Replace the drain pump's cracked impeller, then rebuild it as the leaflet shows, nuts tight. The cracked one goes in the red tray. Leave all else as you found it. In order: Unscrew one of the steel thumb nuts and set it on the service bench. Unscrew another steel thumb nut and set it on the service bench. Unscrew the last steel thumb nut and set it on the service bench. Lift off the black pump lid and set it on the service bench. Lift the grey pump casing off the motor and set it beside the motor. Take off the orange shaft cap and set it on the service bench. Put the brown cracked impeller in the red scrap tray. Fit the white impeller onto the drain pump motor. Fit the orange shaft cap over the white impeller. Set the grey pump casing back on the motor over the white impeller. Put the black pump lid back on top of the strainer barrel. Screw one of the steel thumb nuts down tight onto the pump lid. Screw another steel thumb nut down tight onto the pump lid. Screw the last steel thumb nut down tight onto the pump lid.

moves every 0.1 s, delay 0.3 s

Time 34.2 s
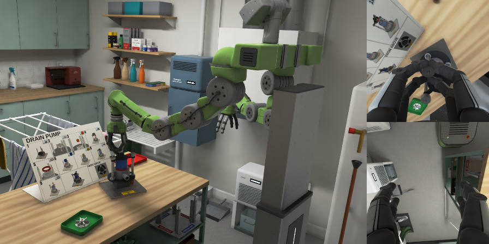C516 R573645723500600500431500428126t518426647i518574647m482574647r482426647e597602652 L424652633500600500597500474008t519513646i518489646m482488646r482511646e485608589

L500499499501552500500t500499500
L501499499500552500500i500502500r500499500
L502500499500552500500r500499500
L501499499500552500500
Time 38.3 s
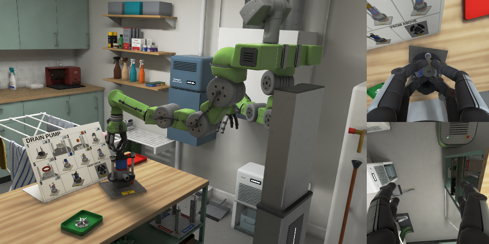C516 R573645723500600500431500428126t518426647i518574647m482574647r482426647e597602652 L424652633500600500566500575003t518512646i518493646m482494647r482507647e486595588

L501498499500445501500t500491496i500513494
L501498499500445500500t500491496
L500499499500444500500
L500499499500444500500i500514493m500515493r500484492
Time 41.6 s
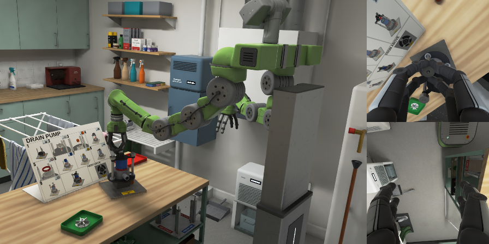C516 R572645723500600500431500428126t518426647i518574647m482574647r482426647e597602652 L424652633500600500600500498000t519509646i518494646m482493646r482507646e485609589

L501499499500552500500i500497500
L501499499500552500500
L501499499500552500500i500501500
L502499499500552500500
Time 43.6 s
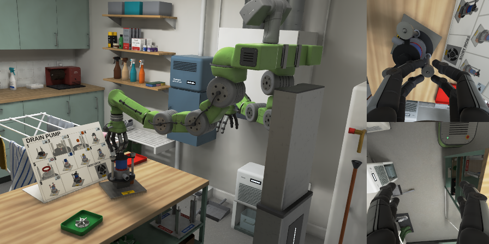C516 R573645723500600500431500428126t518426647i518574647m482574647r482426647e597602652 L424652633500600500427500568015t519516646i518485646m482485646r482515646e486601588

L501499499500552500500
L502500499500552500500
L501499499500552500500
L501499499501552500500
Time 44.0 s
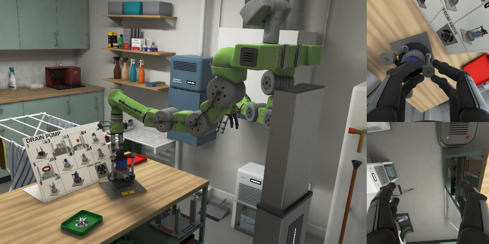C516 R573645723500600500431500428126t518426647i518574647m482574647r482426647e597602652 L424652633500600500496500600015t519516646i518485646m482485646r482515646e486598588

L501499499501552500500
L501500498500548500500
L501500498500530500500
L501499499500511500500
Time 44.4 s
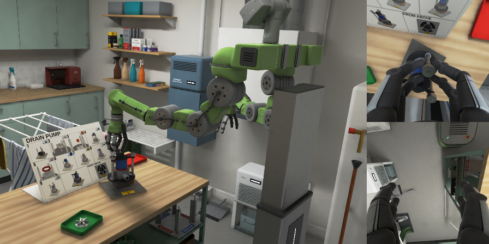C516 R573645723500600500431500428126t518426647i518574647m482574647r482426647e597602652 L424652633500600500568500574015t519516646i518485646m482485646r482515646e487595588

hold
hold
hold
hold
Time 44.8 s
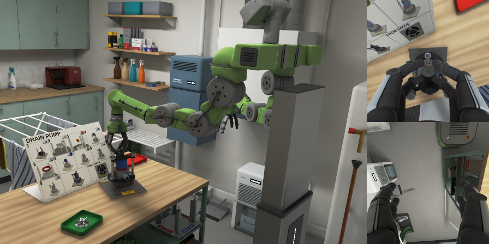C516 R573645723500600500431500428126t518426647i518574647m482574647r482426647e597602652 L424652633500600500590500544015t519516646i518485646m482485646r482515646e487594588

Lt499496500i500504500m500505500r500495500
hold
Li500504500m500505500r500495500
Lt500501500i500504500m500505500r500495500
Li500504500m500505500r500495500
Li500505500m500505500r500495500
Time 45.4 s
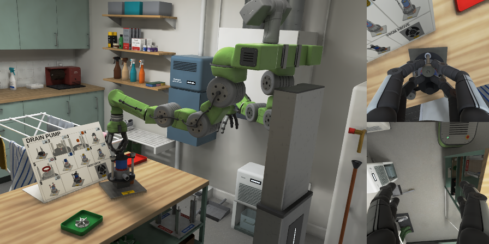C516 R573645723500600500431500428126t518426647i518574647m482574647r482426647e597602652 L424652633500600500590500545008t518513646i518488646m482489647r482511647e487594588

Li500505500m500504500r500499500
Lt500497499i500505497m500505497r500494497
Lt500492497i500510494m500511494r500488494
Li500510494
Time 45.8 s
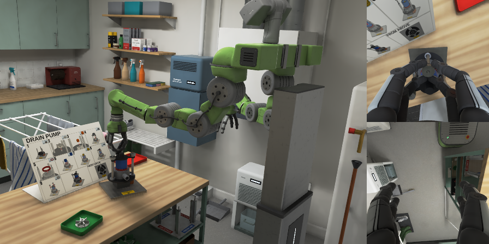C516 R573645723500600500431500428126t518426647i518574647m482574647r482426647e597602652 L424652633500600500589500545006t518514646i518492647m482493647r482508647e487594588

L501499498500488500500
L501498498500466500500t500496499r500488495
L501498498500450501500i500509496m500511495r500487494
L502498499500444501500t500494498i500510496m500513494r500486494
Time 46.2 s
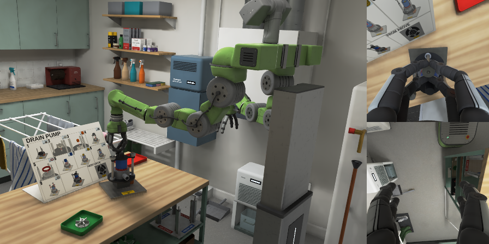C516 R572645723500600500431500428126t518426647i518574647m482574647r482426647e597602652 L424652633500600500586500551000t518509645i518495645m482495646r482507646e487594588

L502498499500444500500t500493497i500510495m500515492r500484492
L501498499501444500500i500510495m500513493
L501498499500444500500t500493497i500510495m500514493r500486493
L500498499500444500500
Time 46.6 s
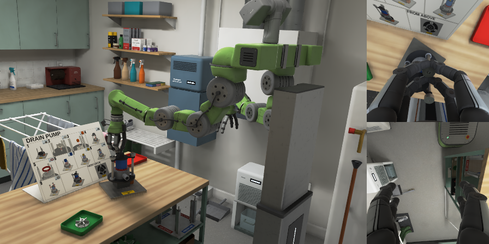C516 R573645723500600500431500428126t518426647i518574647m482574647r482426647e597602652 L424652633500600500525500597000t519508645i518499644m482497645r482503645e486597588

L500498499500444501500
L500498499500444501500t499493497r500486493
L499499499500444500500i500510495m500516493
L499498498500445500500m500516492
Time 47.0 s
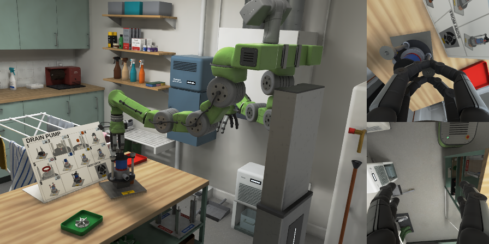C516 R573645723500600500431500428126t518426647i518574647m482574647r482426647e597602652 L424652633500600500436500577000t519508645i518500643m482496646r482502645e486601588

L499498498500444500500
L499499498499444500500t500492497
L500499498499444500500
L500499497500444500500m500518491r500486492
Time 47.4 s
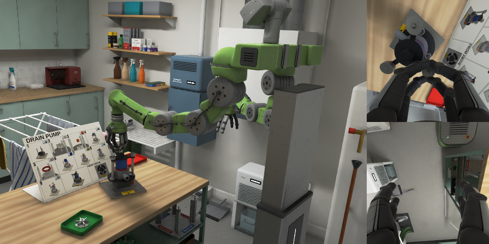C516 R573645723500600500431500428126t518426647i518574647m482574647r482426647e597602652 L424652634500600500401500515000t519507645i518499644m482495646r482502646e486604588

L499499497500444500500t499492496i500511494
L500499497500444500500r500485492
L500499497500444500500
L500499497500444500500
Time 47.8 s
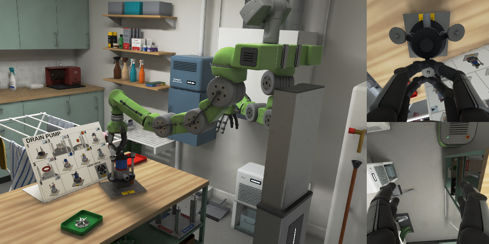C516 R573645723500600500431500428126t518426647i518574647m482574647r482426647e597602652 L424652634500600500422500437000t519507645i518499644m482495646r482502645e485605589

L500499497500444500500
L500499497500444500500
L501499497500444500500
L501499497500444500500
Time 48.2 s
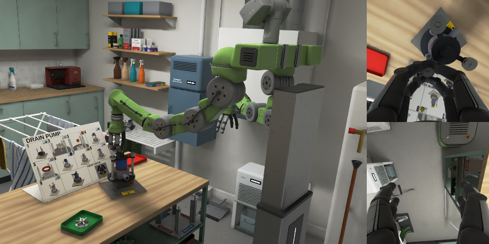C516 R573645723500600500431500428126t518426647i518574647m482574647r482426647e597602652 L424652634500600500494500400000t519507645i518499644m482494647r482501645e485607589

L501499497500444499500
L501499497500444499500
L501499497500445500500
L501499497500444500500
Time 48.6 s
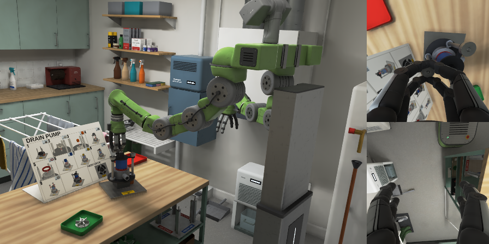C516 R572645723500600500431500428126t518426647i518574647m482574647r482426647e597602652 L424652634500600500577500437000t519507645i518499644m482494647r482501645e485608589

L501498497500456500500
L501497497500479500500
L501496497
hold
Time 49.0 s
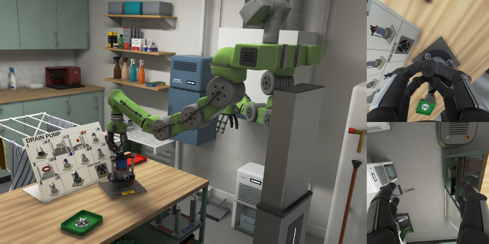C516 R573645723500600500431500428126t518426647i518574647m482574647r482426647e597602652 L424652633500600500600500501000t519507645i518499644m482494647r482501645e485609589

Lr500486492
Lr500485492
hold
L502497498500500500500t499493497i500509495m500516492r500488493
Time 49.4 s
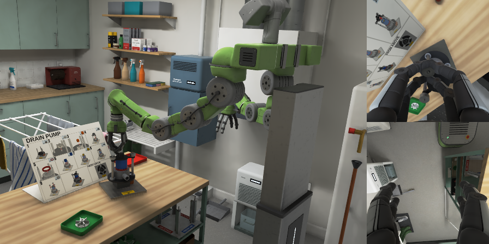C516 R572645723500600500431500428126t518426647i518574647m482574647r482426647e597602652 L424652633500600500600500503000t519507645i518499644m482495647r482502646e485609589

L502498498500499500500t499499499i500500499m500506496r500498497
L501498498500511500500t499506501i500490502m500494499r500509500
L501498497500532500500t499508501i500486502m500490500r500513501
L502498497500547500500t500509502i500485503m500488501r500514502
L502500498500552500500t500506501i500488502m500492501r500510501
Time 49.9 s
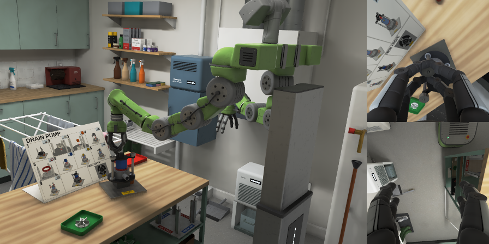C516 R572645723500600500431500428126t518426647i518574647m482574647r482426647e597602652 L424652633500600500600500502000t519507645i518498644m482495646r482502645e485608589

L501500499500552500500t500502501i500494501m500497501r500503501
L500499499500551500500t500499500i500500501m500500501
L500499499500551500500i500503500m500501500r500498500
L501500499500552500500
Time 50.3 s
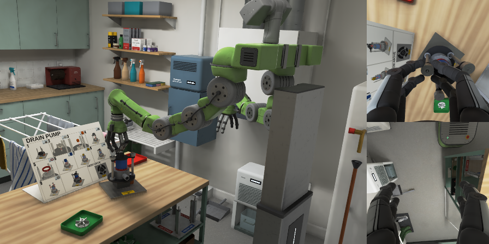C516 R573645723500600500431500428126t518426647i518574647m482574647r482426647e597602652 L424651633500600500579500439018t518517647i518483647m482484646r482517647e485608589

L502499499500552500500
L502499499500551500500
L501499498500551500500
L501499498500551500500
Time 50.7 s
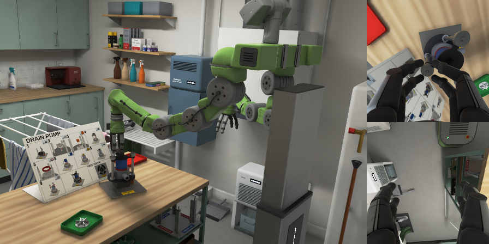C516 R572645723500600500431500428126t518426647i518574647m482574647r482426647e597602652 L424651633500600500514500401015t518515647i518484647m482485647r482515647e485607589

L501499499500552500500
L501500499500552500500
L501499499500551500500
L501499499500551500500
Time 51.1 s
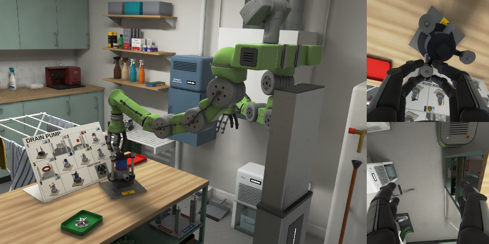C516 R573645723500600500431500428126t518426647i518574647m482574647r482426647e597602652 L424651633500600500434500425014t518515647i518485647m482485647r482515647e485606588

L501499499500551500500
L501500498500552500500
L501499499500552500500
L501499499500551500500
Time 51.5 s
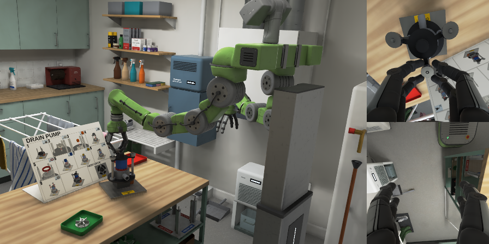C516 R573645723500600500431500428126t518426647i518574647m482574647r482426647e597602652 L424652633500600500402500483014t518515647i518485647m482485647r482515647e485604588

L501499499500540500500
L501500498500519500500
hold
L501499499501500501500
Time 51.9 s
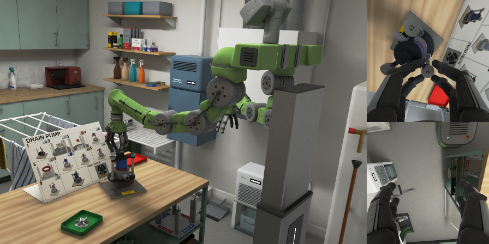C516 R573645723500600500431500428126t518426647i518574647m482574647r482426647e597602652 L424652633501600500419501559014t518515647i518485647m482485647r482515647e486601588

hold
L501499499500500500500
hold
hold
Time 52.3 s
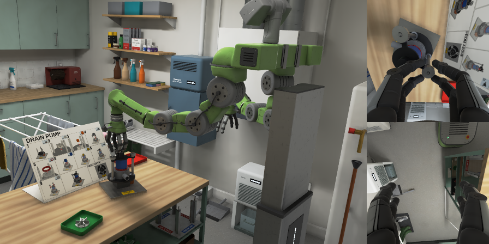C516 R573645723500600500431500428126t518426647i518574647m482574647r482426647e597602652 L424652633500600500422500562014t518515647i518485647m482485647r482515647e486602588

Lt500495500i500506500m500505500r500495500
hold
Lt500495500i500506500m500505500r500495500
Lt500495500i500506500m500505500r500499500
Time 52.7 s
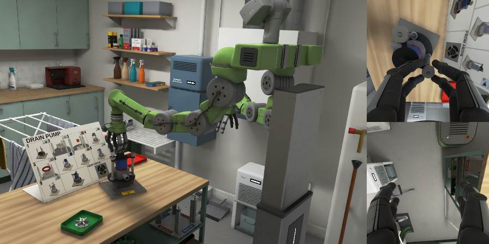C516 R573645723500600500431500428126t518426647i518574647m482574647r482426647e597602652 L424652633500600500422500562012t518514647i518486647m482486647r482514647e486602588

Lt500495500i500506500m500505500
Lt500497500i500503499m500501500r500497499
L501499498500489500500t500496497i500507496m500507496r500490496
L501499499500468500500t500493496i500511494m500512494r500486494
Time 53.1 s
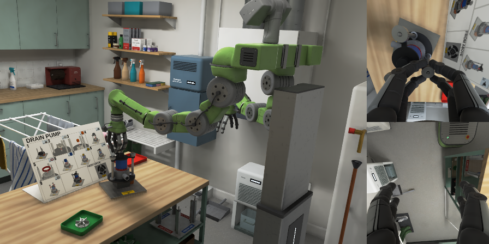C516 R573645723500600500431500428126t518426647i518574647m482574647r482426647e597602652 L424652633500600500422500562000t518508647i518493648m482491647r482512647e486602588

L500499499500453500500t500493496i500511494r500486494
L500498498500449500500m500512494
L501498498500449500500t500492496i500512494m500513494r500488494
L501498498500449500500t500491495i500514493m500513493r500487493
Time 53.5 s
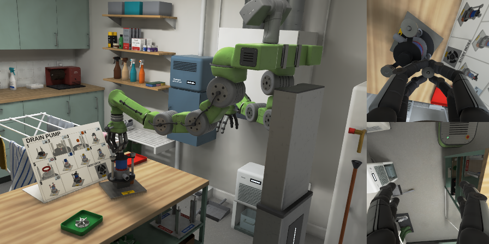C516 R573645723500600500431500428126t518426647i518574647m482574647r482426647e597602652 L424652633500600500404500527000t519507646i518495646m482493646r482508646e486603588

L501498498500449500500t500490495m500514493r500486493
L501498498500449500500
L501498498500448500500i500515493
L501498498500448500500
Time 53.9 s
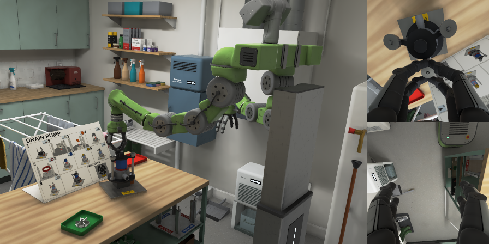C516 R573645723500600500431500428126t518426647i518574647m482574647r482426647e597602652 L424652633500600500412500453000t519506645i518495646m482494645r482506645e485605589

L501498498500449501500
L501498498500449501500
L500498498500449500500
L500498498500449500500
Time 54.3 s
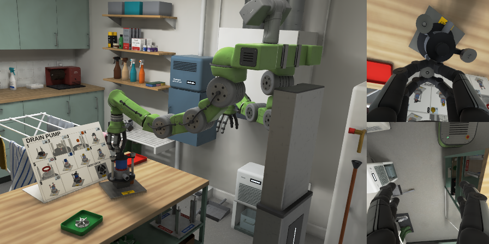C516 R573645723500600500431500428126t518426647i518574647m482574647r482426647e597602652 L424652633500600500470500405000t519506646i518495646m482494645r482506645e485607589

L500498498500448500500
L500498498500448500500
L500499498500449500500
L500500498500449501500
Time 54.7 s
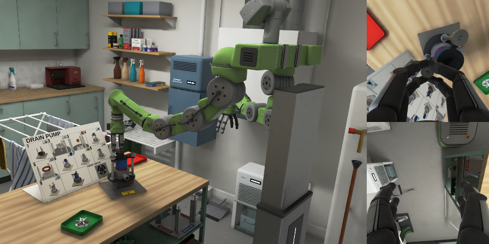C516 R573645723500600500431500428126t518426647i518574647m482574647r482426647e597602652 L424652633500600500545499411000t519506646i518495646m482494645r482506645e485608589

L500499498500449501500
L500499497500449500500
L501499497500460500500
L500497497500480500500
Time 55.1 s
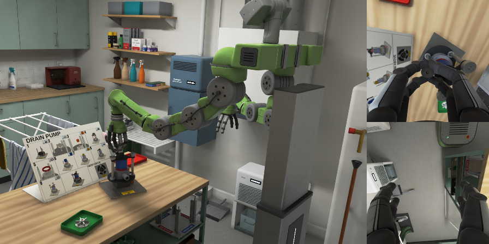C516 R573645723500600500431500428126t518426647i518574647m482574647r482426647e597602652 L424651634500600500597500476000t519506646i518495646m482494645r482506645e485608589

L501497497
hold
hold
L501488498
